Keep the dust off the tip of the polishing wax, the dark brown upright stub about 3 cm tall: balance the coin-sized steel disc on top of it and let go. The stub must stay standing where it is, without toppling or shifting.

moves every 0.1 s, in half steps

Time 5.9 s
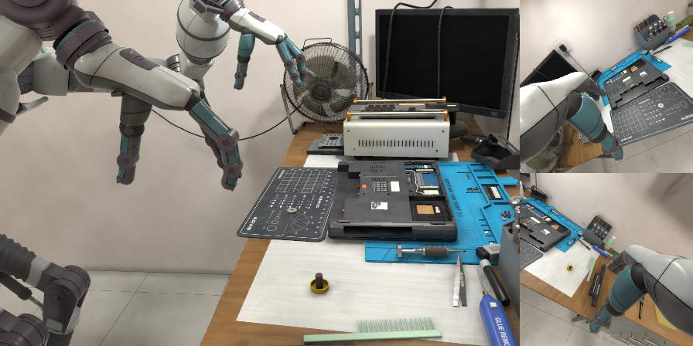C523 R469555387500600501598501481119t521486652i530630654m506630655e356562348 L500559524500600500402500519119t521513652i530370654m506370654e435568616

hold
Li499500500m500502500
Li497500500m500524498
Li494500500m500554482
Li493500499m502568454
Lm503550448
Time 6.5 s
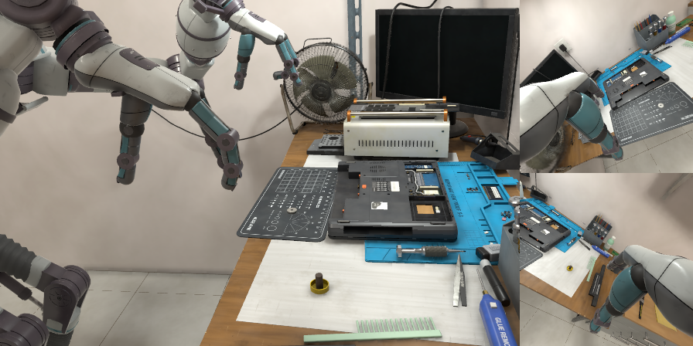C523 R469555387500600501598501481119t521486652i530630654m506630655e356562348 L500559524500600500402500519090t521514652i523373654m507434625e435568616

Lm502523461
hold
Lm500502492
Li499501500m500500494
L502506490500506500500t500497501i499504500
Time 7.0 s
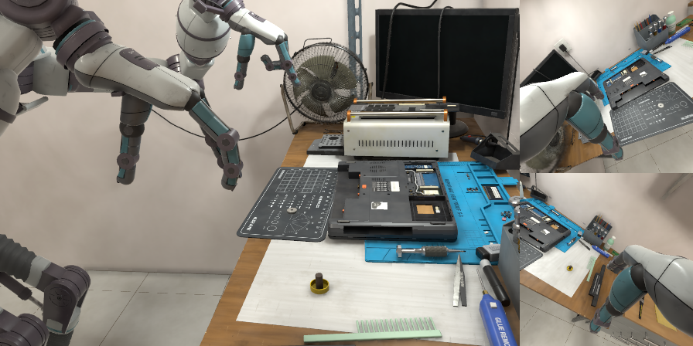C523 R469555387500600501598501481119t521486652i530630654m506630655e356562348 L500559524500600500402500520082t521514652i522377655m508445594e435568616

L505518474500518500500t500493501i499507500
L508532457500528500500t500490501i500507499
L511542443500532500500t500489501i500507499
L511550431500532500500t500490500i500507499
L512558423498534500500t500490500i500508500
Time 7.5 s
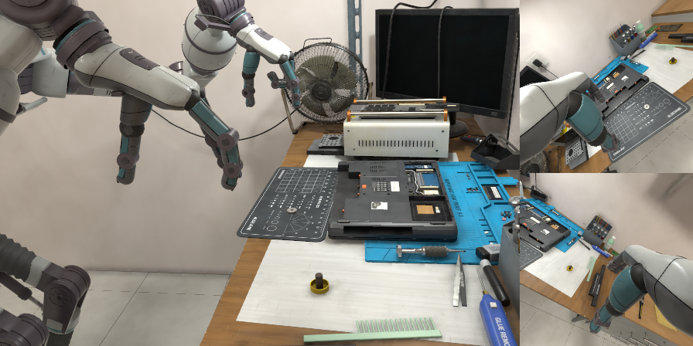C523 R469555387500600501598501481119t521486652i530630654m506630655e356562348 L502569510499600501410499544062t522499653i521389655m508445593e436573610

L512564423498536500500t500489500i500510497
L512568425498536500500t500490499i501511491
L511572429498536498500t500490494i502511486
L513574431498536498500t501489487i503509483e502530468
L512580437498538500500t502489483i502509489
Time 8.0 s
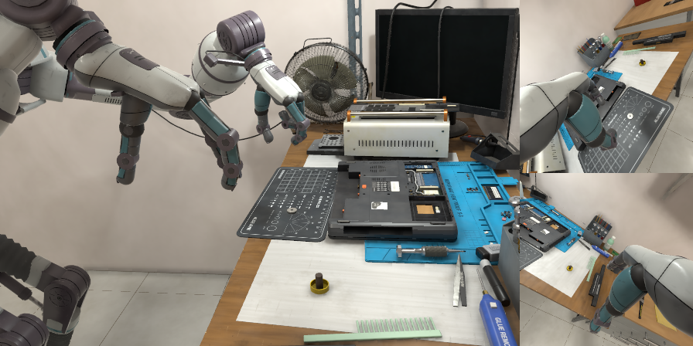C523 R469555387500600501598501481119t521486652i530630654m506630655e357562348 L506587491500600501429499571035t522482645i524407638m508445593e438581600

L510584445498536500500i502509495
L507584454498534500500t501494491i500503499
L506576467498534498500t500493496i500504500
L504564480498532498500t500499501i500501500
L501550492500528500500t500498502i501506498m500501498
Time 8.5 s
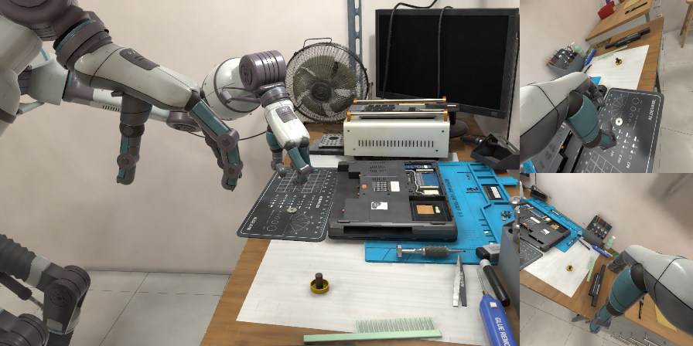C523 R469555387500600501598501481119t521486652i530630654m506630655e357562348 L507607482500600500454500589023t524473635i525414635m508445593e436589593

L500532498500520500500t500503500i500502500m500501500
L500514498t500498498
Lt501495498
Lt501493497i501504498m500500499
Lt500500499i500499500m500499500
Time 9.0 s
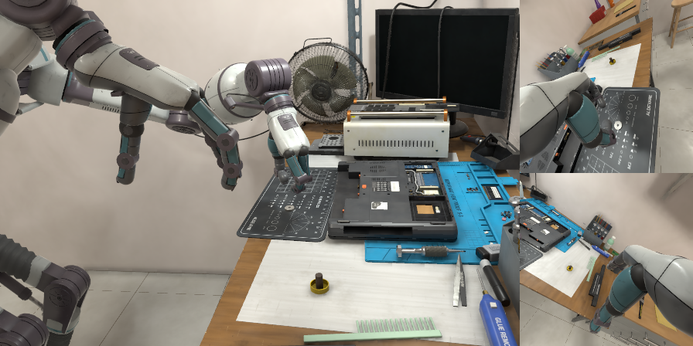C523 R469555387500600501598501481119t521486652i530630654m506630655e357562348 L507609482500600500460500591016t524469633i526418634m508446592e436591592

Lt500499500i500499500
hold
hold
L493504517
L483510535
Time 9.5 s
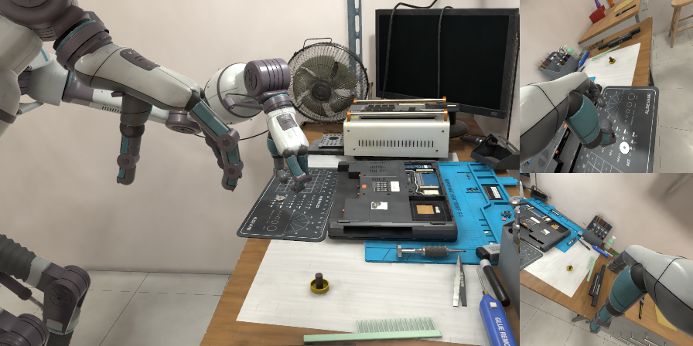C523 R469555387500600501598501481119t521486652i530630654m506630655e357562348 L506610484500600500459500591018t524469633i526416635m508445593e435591594

L478518551
L477528555
L481540545
L486548530500502502500
L493546515e484512519
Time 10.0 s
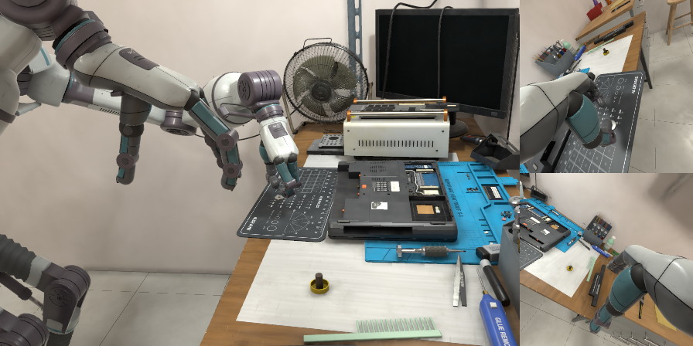C523 R469555387500600501598501481119t521486652i530630654m506630655e356562348 L501619495500600500460500592018t524469633i526416635m508445593e429596605

L497540506
L500526502
L500518500
hold
hold
hold
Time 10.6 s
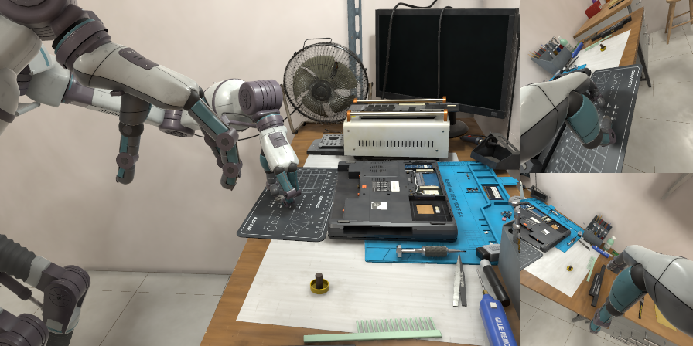C523 R468555387500600501598501481119t521486652i530630654m506630655e357562348 L501624495500600500460500592017t524468632i526416635m508445593e427597606

L500506500
hold
Lt500500501
hold
L500500500t500501502
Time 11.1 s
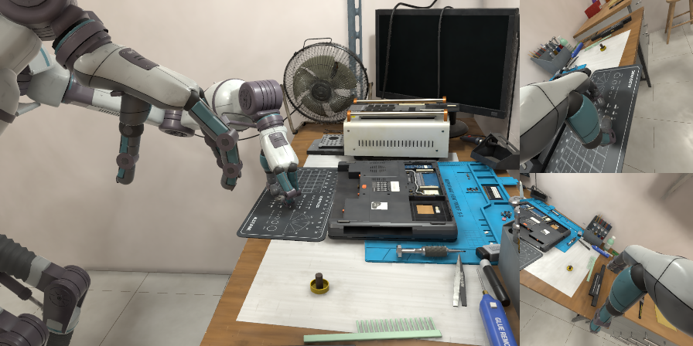C523 R468555387500600501598501481119t521486652i530630654m506630655e357562348 L501624495500600500460500592017t524468632i526416635m508445593e427597606

L500492502
L499486506
L495484513
L495494515t500500499
L496510511
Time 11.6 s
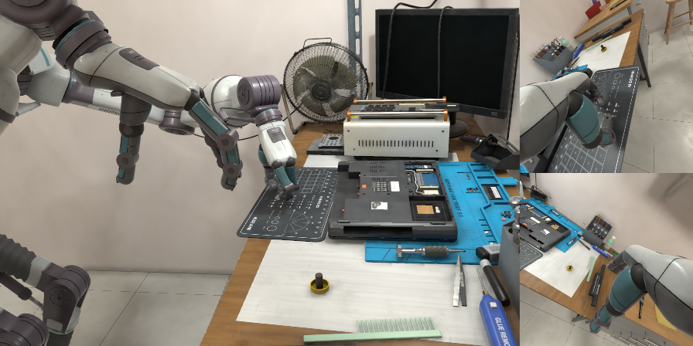C523 R468555387500600501598501481119t521486652i530630654m506630655e357562348 L500621497500600500460500592018t524469634i526416635m508445593e427596608

L499518506
L500516502
L500508500
hold
L500500500
hold
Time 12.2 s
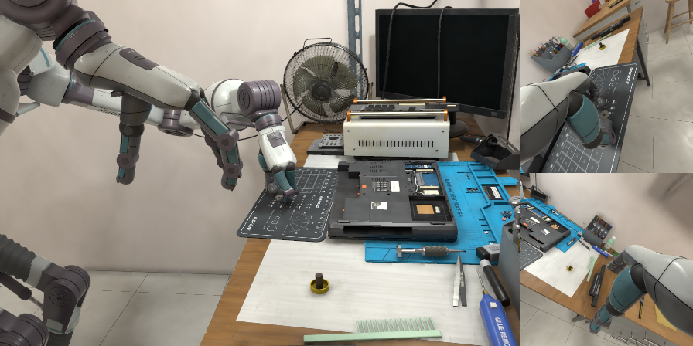C523 R469555387500600501598501481119t521486652i530630654m506630655e357562348 L500624498500600500460500592018t524469633i526416635m508445593e426598609

hold
Lt500496500i500504500
Lt500495500i500505500
hold
Lt500497500i501505500
Li501505500
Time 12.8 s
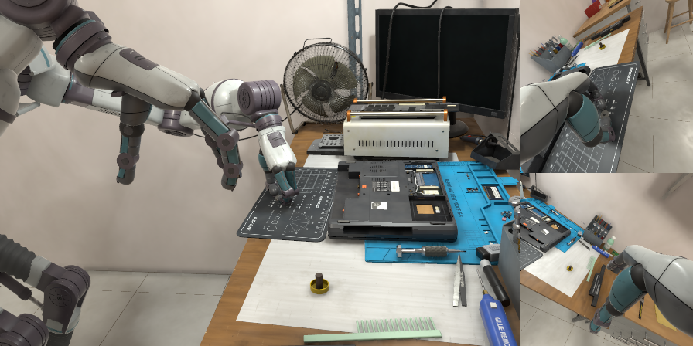C523 R469555387500600501598501481119t521486652i530630654m506630655e357562348 L500624498500600500460500592010t524464633i526421635m508445593e426598609

hold
Lt500498500i500505500
Lt500497500i500505500
Lt500497500i500505500
Lt500500499i500501499
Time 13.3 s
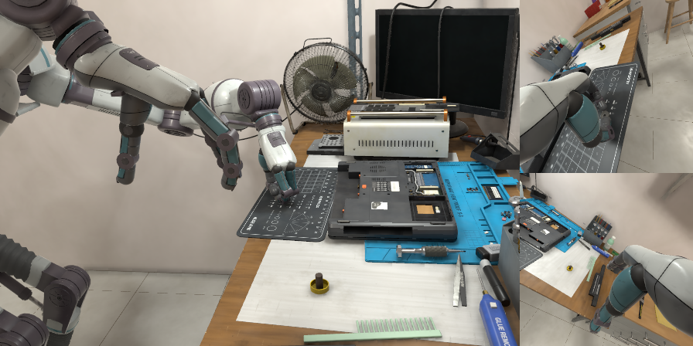C523 R469555387500600501598501481119t521486652i530630654m506630655e357562348 L500624498500600500460500592006t524462634i527426636m508445593e426598609

Lt500498498i500502498m500500498
Lt501495497i501504497m500501496
Li501505498
Lt501494498i501506498m501500496
Lm501500496
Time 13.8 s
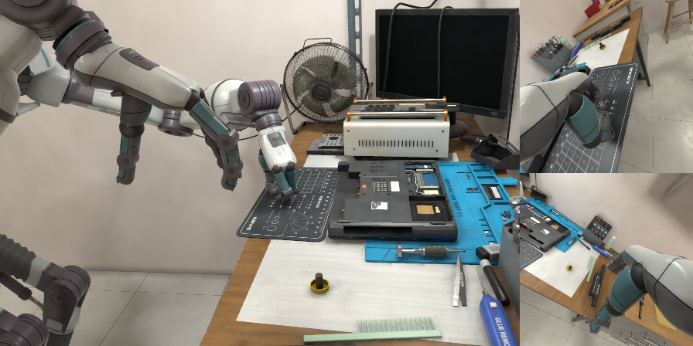C523 R469555387500600501598501481119t521486652i530630654m506630655e357562348 L500624498500600500460500592006t524462633i527426635m509446588e426598609

Lm500500496
Lm500500496
L500496500
L500488500m500500496
L500474500
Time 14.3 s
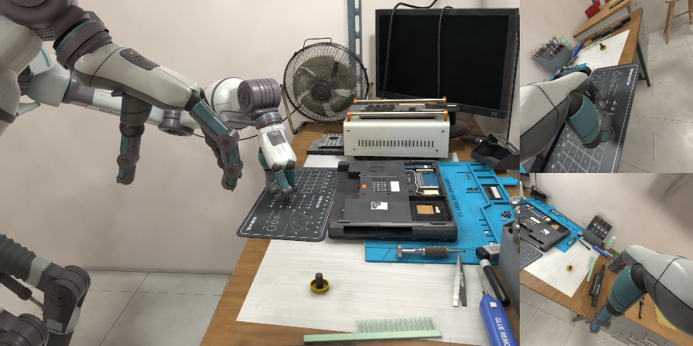C523 R469555387500600501598501481119t521486652i530630654m506630655e357562348 L500623498500600500460500592006t524463633i527426636m509446583e426597609

L500460498m500500496
L502444488
L503434474
L507436452i501506497m500498499
L511448429
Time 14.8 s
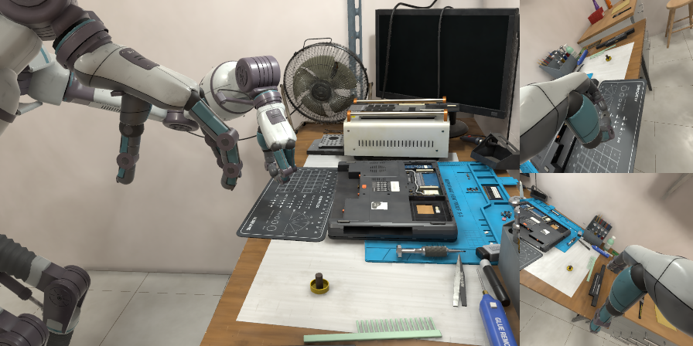C523 R469555387500600501598501481119t521486652i530630654m506630655e357562348 L501608491500600500460500592007t524463633i527426636m509445579e431592604

L515462411
L516474403e538478418
L515484401
L515488401
R500500500 L515492399
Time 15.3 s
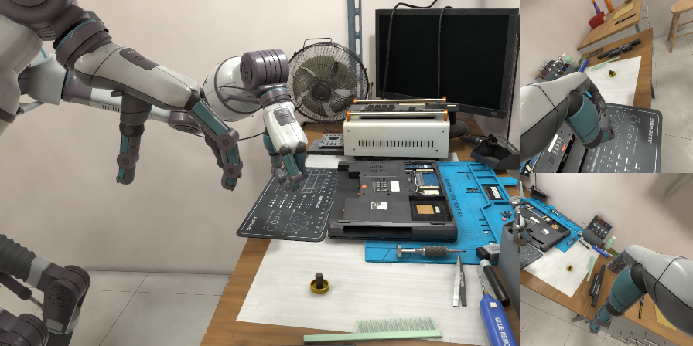C523 R469555387499600501598501481119t521486652i530630654m506630655e357562348 L505602466499600500460499592007t524463633i527426636m509444579e440587582

L517496399
L515498399
L515498401
L515500401e510476412
L517504399
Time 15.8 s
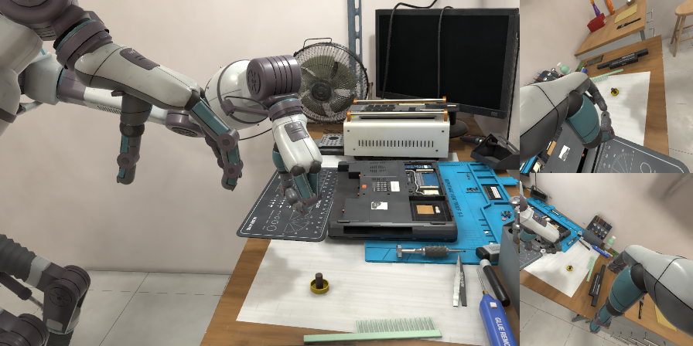C523 R469555387499600501598501481119t521486652i530630654m506630655e357562348 L509602440499600500460499592007t524463633i527426636m509444579e444582557

L517504399
L515506401
L515506411
L512510423
L511510441
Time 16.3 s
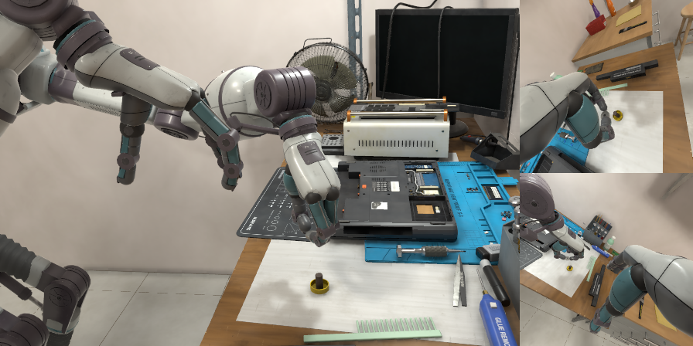C523 R469555387499600501598501481119t521486652i530630654m506630655e357562348 L513604417499600500460499592007t524463633i527426636m509444579e444575533

L508514459
L506512477
hold
hold
hold
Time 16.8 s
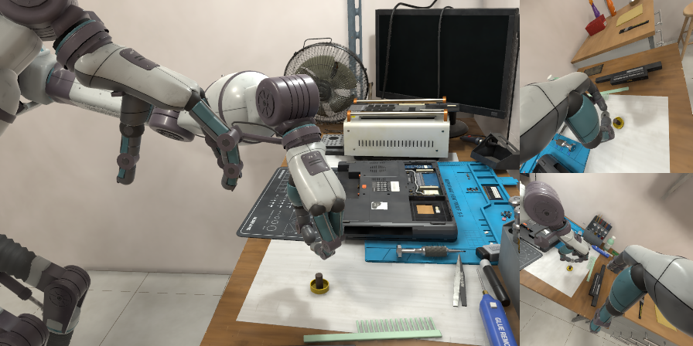C523 R469555387500600501598501481119t521486652i530630654m506630655e356562348 L514605412500600500460500592007t524463633i527426636m509444579e442574527

hold
L500500500
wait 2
L500502500
L500516498
L499532496
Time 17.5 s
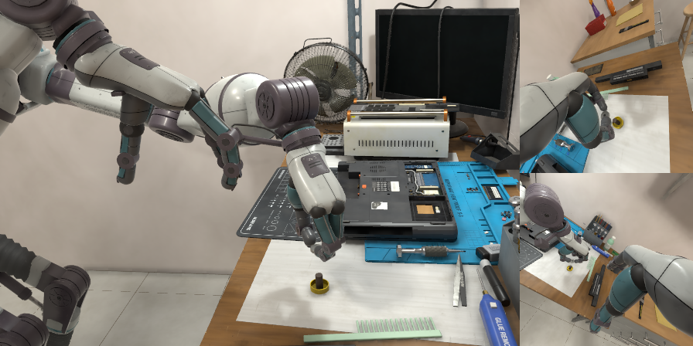C523 R469555387500600501598501481119t521486652i530630654m506630655e357562348 L514607412500600500460500592007t524463633i527426636m509444579e442574527

L499544496
L501544496e496514501
L500538498
L500528500
L500518500
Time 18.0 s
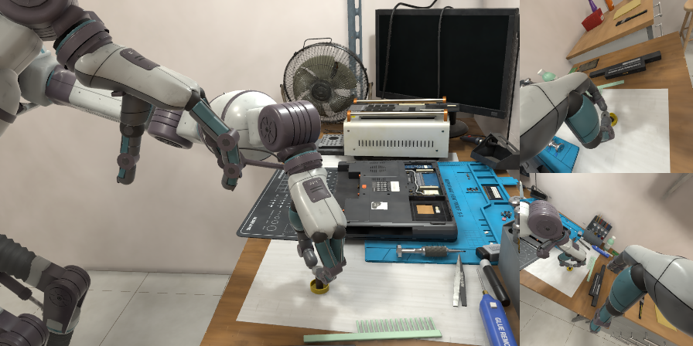C523 R469555387500600501598501481119t521486652i530630654m506630655e357562348 L514617412500600500460500592007t524463633i527426636m509444579e441578527

L500510500
hold
hold
hold
Lt500497499i501503498
Lt500501500i500501500
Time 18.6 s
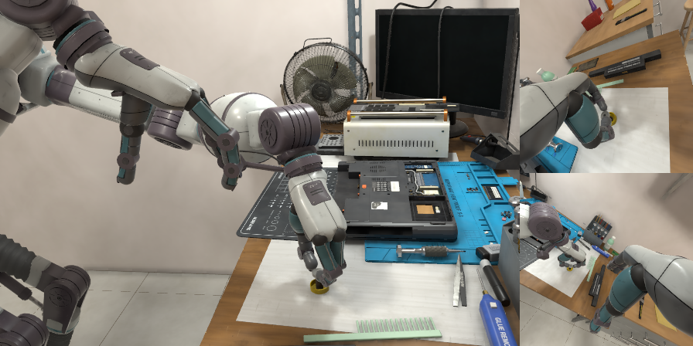C523 R469555387500600501598501481119t521486652i530630654m506630655e357562348 L514618412500600500460500592007t524463633i527426636m509444579e441579527

Li500499500
Lt500501500
Lt500501500i500498500
Lt500503500i499494500m500501505
Lt500506500i499491500m500502509
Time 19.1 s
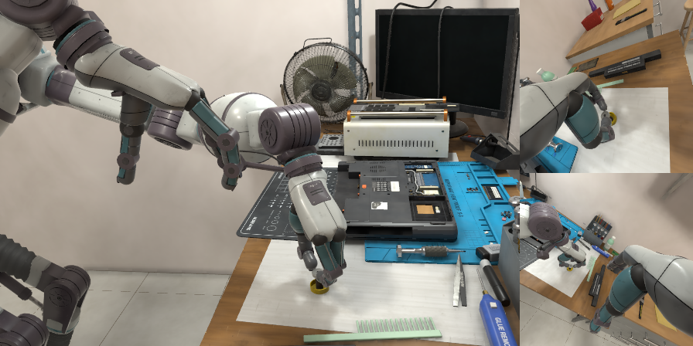C523 R469555387500600501598501481119t521486652i530630654m506630655e357562348 L514618412500600500460500592010t524464633i527424636m509444579e441579527

Lt500509502i499489500m500502509
Lt500506500m500501508
Lt500502500m500500506
Lt500499499
hold
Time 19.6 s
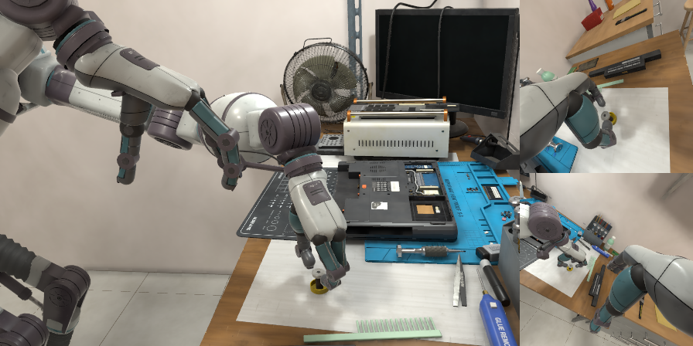C523 R469555387500600501598501481119t521486652i530630654m506630655e357562348 L514618412500600500460500592021t524471634i526413636m509446592e441579527

L500494500
L500484500
L500466502
L499450504
L496432509
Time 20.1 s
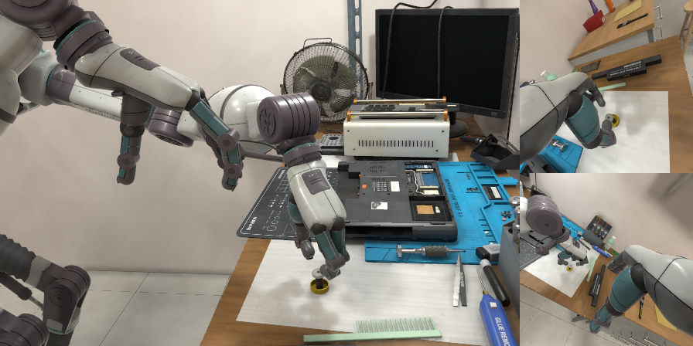C523 R469555387500600501598501481119t521486652i530630654m506630655e357562348 L514611412500600500460500592020t524470633i526413636m509446592e442577527

L495418515m500500501
L491412527
L489412537e518466536
L485418548
L481428557
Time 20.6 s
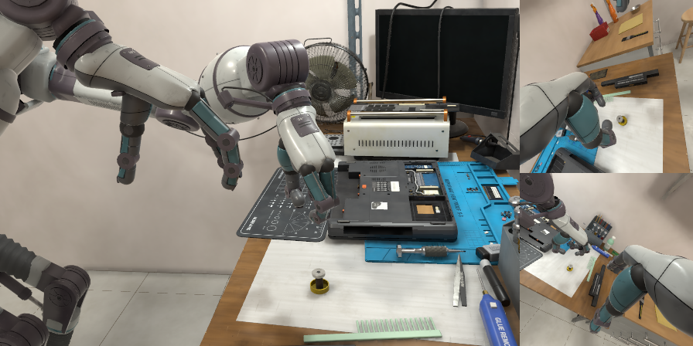C523 R469555387500600501598501481119t521486652i530630654m506630655e356562348 L512592418501600500460501592020t524470633i526413636m509446593e446569535

L481446559
L484460554
L488478541
L494490519
hold
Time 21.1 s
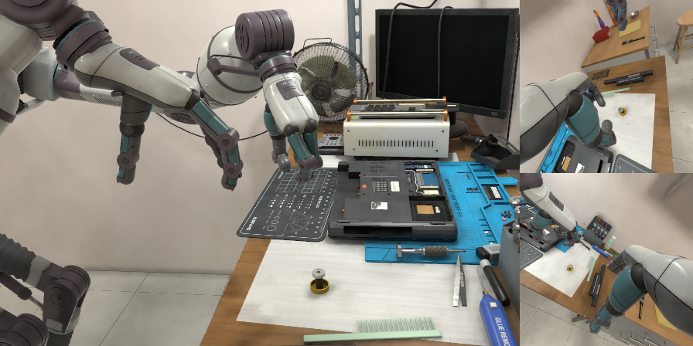C523 R469555387500600501598501481119t521486652i530630654m506630655e356562348 L507580431500600499460501592020t524470633i526413636m509446593e447569546

hold
hold
hold
hold
L498500498
hold
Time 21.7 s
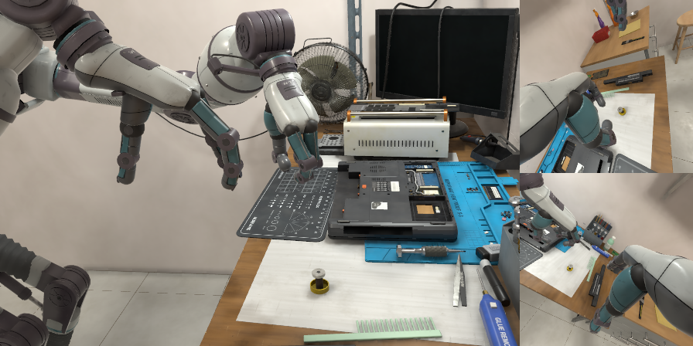C523 R469555387500600501598501481119t521486652i530630654m506630655e356562348 L507580431500600500460500592020t524470633i526413636m509446593e447569546

hold
hold
hold
hold
hold
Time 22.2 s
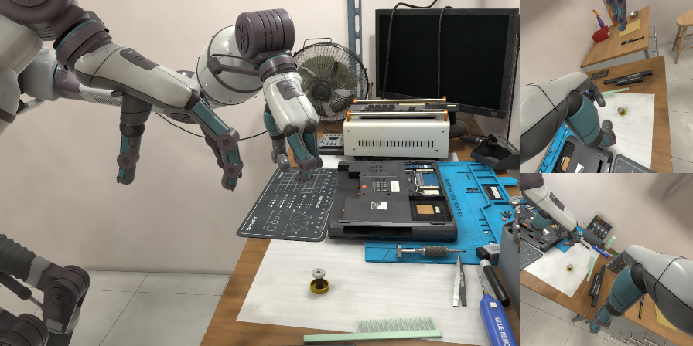C523 R469555387500600501598501481119t521486652i530630654m506630655e356562348 L507580431500600500460500592020t524470633i526413636m509446593e447569546

hold
hold
hold
hold
hold
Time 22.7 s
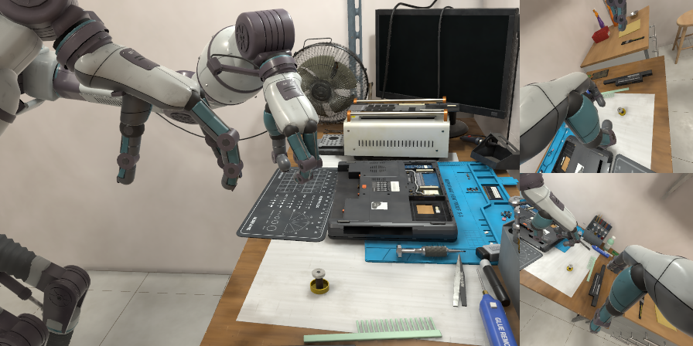C523 R469555387500600501598501481119t521486652i530630654m506630655e356562348 L507580431500600500460500592020t524470633i526413636m509446593e447569546

done
